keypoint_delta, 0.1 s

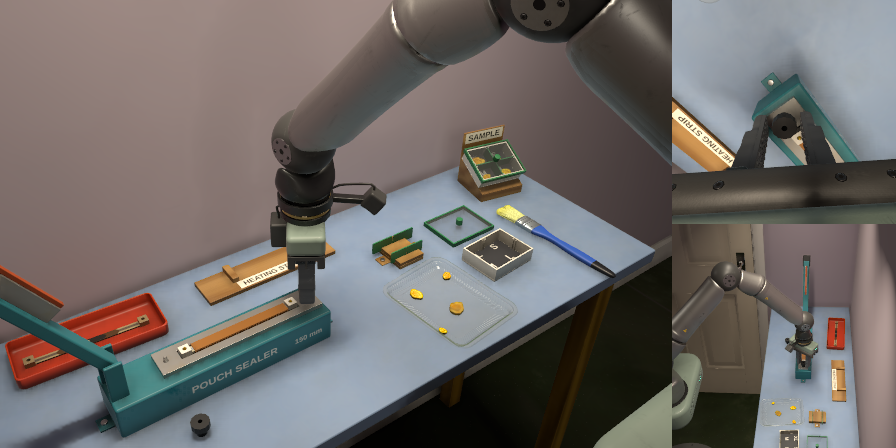R -33 604 698, 0 100 0, 4 0 -100, 31. Camera 685, 1 58 81, 100 -1 0

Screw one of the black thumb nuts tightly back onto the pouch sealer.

R500500500476500492524500507
